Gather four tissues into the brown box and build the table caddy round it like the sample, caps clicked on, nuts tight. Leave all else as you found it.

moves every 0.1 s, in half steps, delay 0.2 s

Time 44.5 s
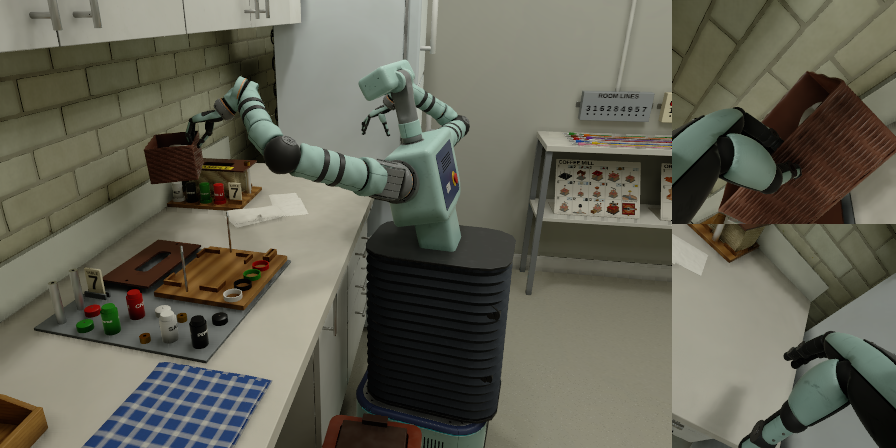C522 R529612749500600500405500532081t513490603i518589604m503590605e611608760 L398589604472596494594529520000t513465603i518456605m504455605e468583551

L508492507 B499524542
B500515526
hold
hold
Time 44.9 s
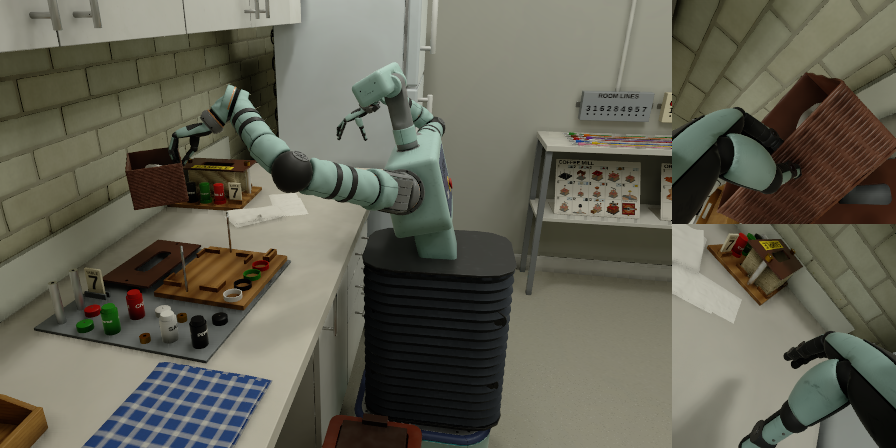C522 R511612730500600500402500519081t513490603i518589604m503590605e591609753 L400589570472596491590529532000t513465603i518456605m504456605e476582527

hold
hold
hold
hold
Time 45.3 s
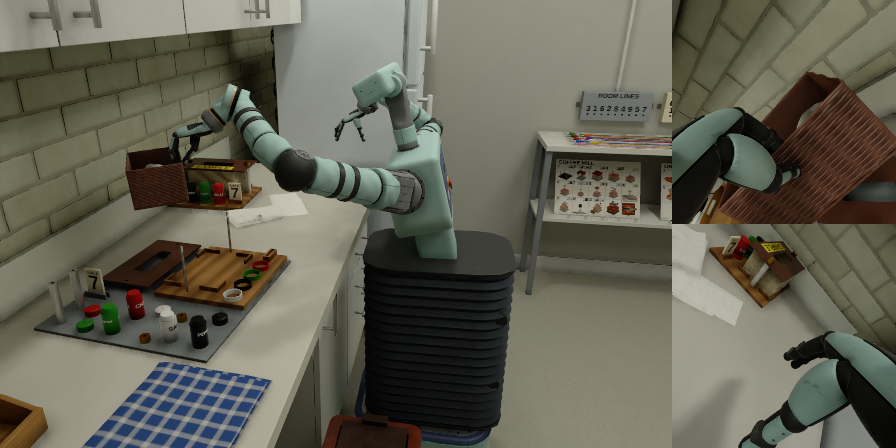C522 R511613732500600500402500519081t513490603i518589604m503590605e591609753 L400589572472596490590529531000t513465603i518456605m504456605e476582527

hold
hold
hold
L525496480500514504500
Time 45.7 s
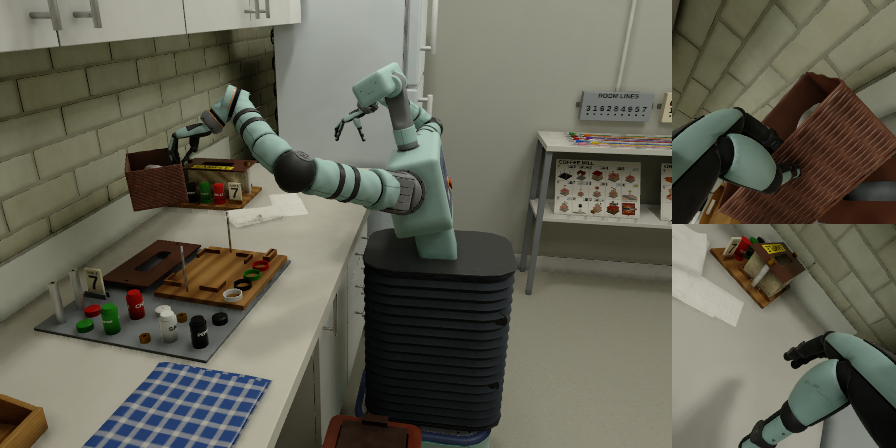C522 R511612732500600500402500519081t513490603i518589604m503590605e591609753 L400589571472596491590529532000t513465603i518456605m504456605e476583527

L550496457500528507500
L568496442500532507500
L576496438500532507500
L577500436500534507500
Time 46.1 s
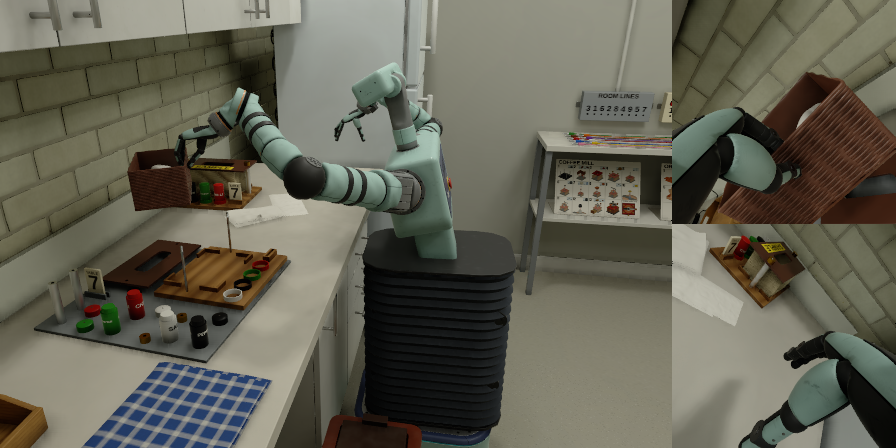C522 R511612732500600500402500519081t513490603i518589604m503590605e591609753 L409589564467594495593533516000t513465603i518456605m504456605e487585514

L576506438500534507500
L574516441500532507500
L569528445499532506500
L554536455499534506500
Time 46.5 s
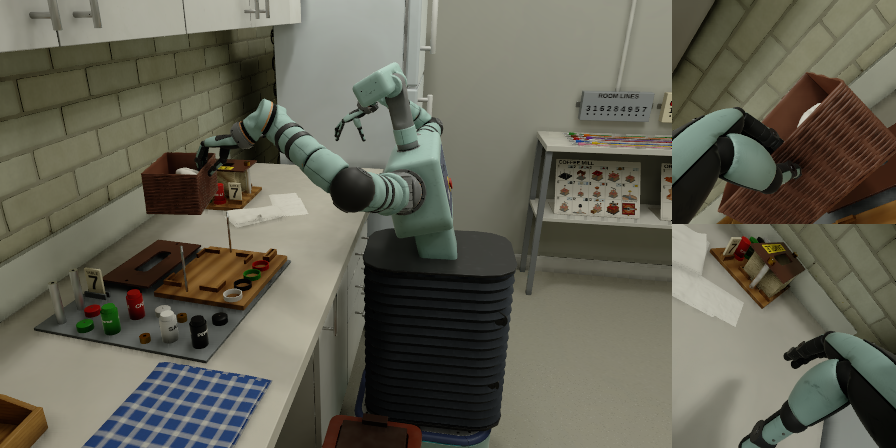C522 R511612732500600500402500519081t513490603i518589604m503590605e591609753 L425591551462592504592538493000t513465603i518456605m504456605e515584499

L536534470500532507500e579502491
L519520483501518505500
L506504494502506501500
hold
